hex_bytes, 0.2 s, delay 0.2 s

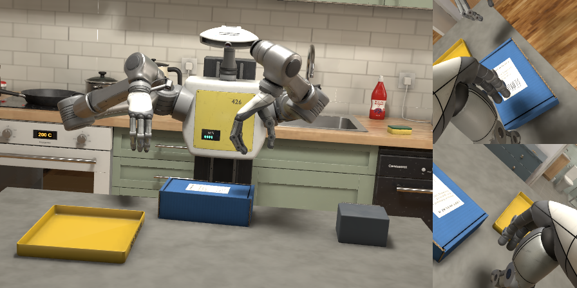R -180 389 1847, 1 100 0, 11 0 -99, 39, tips 14 23 134, 24 78 135, 7 79 135, -11 80 132. L 131 353 1753, 26 97 -3, 96 -26 -10, 53, tips 13 -16 134, 25 -86 135, 7 -85 135, -12 -86 132. Base. Camera 559, 1 20 98, 100 -6 0

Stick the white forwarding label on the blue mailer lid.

8008008008008008009FA8008008008008008008008008008008008008008008008008008007C0800800800800800800800800800800800800800800800
